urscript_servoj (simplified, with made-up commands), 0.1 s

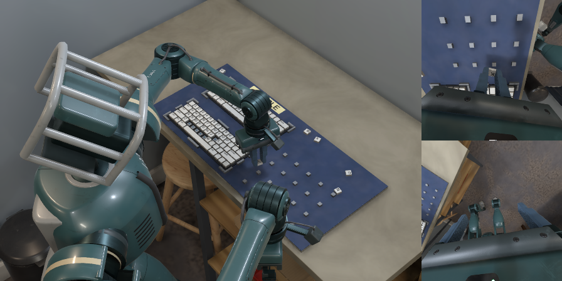R joints 120 41 -95 108 -63 97 -111, 390 -146 289, 0 0 -100, 0 -100 0, 110. L joints 46 74 -52 120 77 -91 -23, 369 339 61, 1 0 -100, -90 -43 -1, 15. Torso joints 372. Base. Camera 385 -846 1395, -8 68 -72, 100 4 -7
right: servoj([2.1000, 0.7093, -1.6525, 1.8922, -1.1045, 1.6930, -1.9451])
right: rq_move(0)
left: servoj([0.8019, 1.2985, -0.9072, 2.0984, 1.3521, -1.5845, -0.3947])
left: rq_move(220)
set_torso([0.372])
set_base([0.000, 0.000, 0.0000])

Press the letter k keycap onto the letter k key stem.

left: servoj([0.7082, 1.5556, -0.9174, 2.1761, 1.4385, -1.4045, -0.9698])
left: rq_move(229)
set_base([0.000, 0.000, 0.0003])
